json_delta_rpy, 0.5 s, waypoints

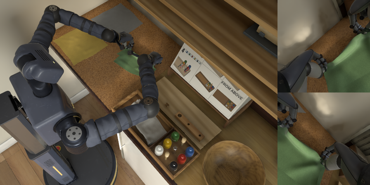R 658 61 23, 9 4 -99, 91 41 10, 0, tips 17 45 122, 24 58 125, 6 54 124, -10 43 56, -22 42 51. L 606 248 21, 10 1 -100, -99 -10 -10, 0, tips 17 -47 121, 24 -58 125, 5 -54 123, -10 -43 56, -22 -42 51. Base. Camera 67 -691 1332, 27 42 -87, 84 -55 0

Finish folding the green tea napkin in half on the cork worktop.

{"right": {"position": {"x": 1.6, "y": 0.1, "z": -1.5}, "rotation": {"roll": 0.1, "pitch": -0.1, "yaw": 0.0}, "thumb": {"thumb_x": 1.0, "thumb_y": 16.6, "thumb_z": -7.6}, "index": {"index_x": -2.5, "index_y": -11.5, "index_z": -4.5}, "middle": {"middle_x": -0.5, "middle_y": -7.6, "middle_z": -3.7}, "ring": {"ring_x": -0.1, "ring_y": -0.4, "ring_z": 0.1}, "little": {"little_x": 0.7, "little_y": -0.8, "little_z": 0.6}}, "left": {"position": {"x": 2.1, "y": 0.7, "z": -0.5}, "rotation": {"roll": 0.0, "pitch": -0.1, "yaw": 0.1}, "thumb": {"thumb_x": -1.2, "thumb_y": -2.6, "thumb_z": -0.8}, "index": {"index_x": -1.5, "index_y": 6.1, "index_z": -1.9}, "middle": {"middle_x": 1.0, "middle_y": 1.3, "middle_z": -0.7}, "ring": {"ring_x": 0.0, "ring_y": 1.0, "ring_z": 2.0}, "little": {"little_x": 0.6, "little_y": 0.7, "little_z": 0.3}}, "base": {"forward": 0.1, "left": 0.0, "turn_left": 0.0}}
